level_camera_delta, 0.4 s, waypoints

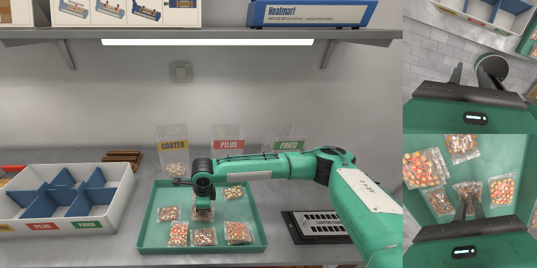R 5 593 351, 0 100 0, -2 0 100, 19. L -505 313 113, -2 99 14, 99 0 17, 36. Base. Head -9 34. Camera 1438, 0 57 82, 100 0 0

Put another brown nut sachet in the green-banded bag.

R512441508500500500499 L500500500500500500500 B500500500
